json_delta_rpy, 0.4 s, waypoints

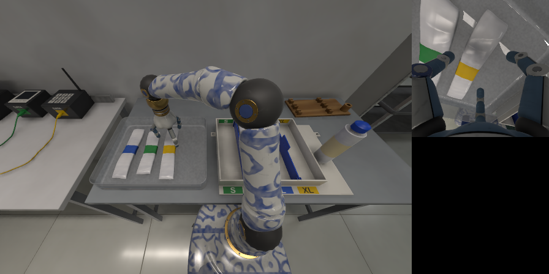R 417 312 76, 4 -3 -100, 0 -100 3, 104, tips 0 -60 147, 52 30 147, -52 30 147. Base. Head 0 52. Camera 15 151 568, 62 0 -78, 0 -100 0

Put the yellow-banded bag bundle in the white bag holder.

{"arm": {"position": {"x": -4.4, "y": 0.5, "z": -41.1}, "rotation": {"roll": 0.0, "pitch": 0.0, "yaw": 0.5}, "grip": 0.69, "thumb": {"thumb_x": 0.0, "thumb_y": 1.9, "thumb_z": 0.0}, "index": {"index_x": -1.4, "index_y": -1.4, "index_z": 0.0}, "middle": {"middle_x": 1.6, "middle_y": -1.5, "middle_z": 0.0}}, "base": {"forward": 0.0, "left": -0.1, "turn_left": 0.0}, "head": {"pan": -0.1, "tilt": -0.1}}
